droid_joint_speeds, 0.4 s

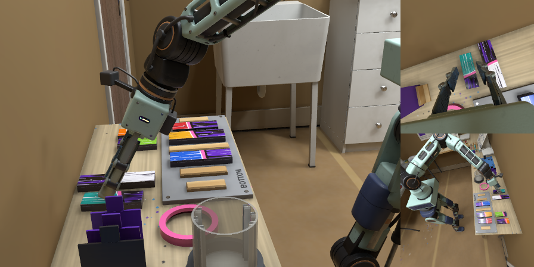R joints -43 71 -56 98 -79 -34 -55, 674 16 54, 48 -8 -87, -16 -99 0, 54. Torso joints 430. Base. Camera 631 745 457, -15 -90 -41, -98 18 -4

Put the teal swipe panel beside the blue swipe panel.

[0.03, 0.08, 0.06, -0.03, 0.13, 0.03, -0.09, 0.61, 0.000, 0.000, 0.000, 0.000]
